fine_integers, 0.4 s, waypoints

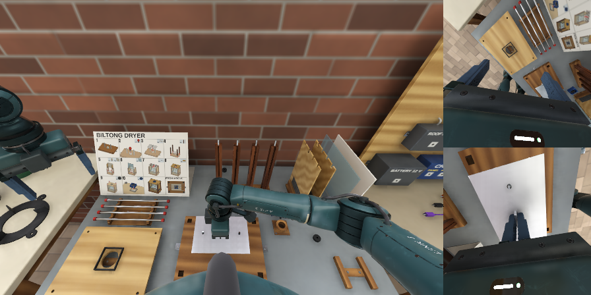R 378 2 134, 0 -1 -100, -100 1 0, 5. L 390 389 372, 0 0 -100, 63 -77 0, 110. Base. Head 0 40. Camera 114 0 711, 77 0 -64, 0 -100 0
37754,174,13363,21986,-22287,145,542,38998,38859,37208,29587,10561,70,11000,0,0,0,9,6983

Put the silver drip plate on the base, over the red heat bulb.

37757,195,13359,21942,-22244,242,2041,38994,38880,37196,29589,10562,64,11000,-20,-12,-1,25,6977
